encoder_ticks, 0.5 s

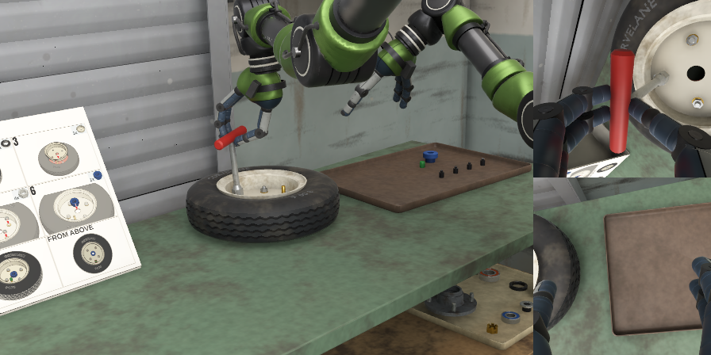R joints 18 16 108 46 -97 84, 633 -303 204, 53 -6 -85, -12 -99 0, 126, tips 0 -75 146, 12 74 147, -12 74 146. L joints -23 50 50 5 -105 48, 744 -16 177, 50 22 -84, -77 -33 -55, 13, tips 0 13 145, 12 -17 147, -12 -16 146. Torso joints 706. Base. Camera -344 849 505, 72 -63 -29, -66 -75 -4
2253,2227,3275,2567,941,3007,126,0,-75,146,12,74,147,-12,74,146,1781,2622,2620,2106,851,2596,13,0,13,145,12,-17,147,-12,-16,146,706,0,0,2048

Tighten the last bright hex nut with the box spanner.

2253,2227,3275,2568,941,3006,126,0,-75,146,12,74,147,-12,74,146,1758,2665,2622,2156,821,2856,0,0,-11,132,12,4,138,-12,4,138,706,0,0,2048
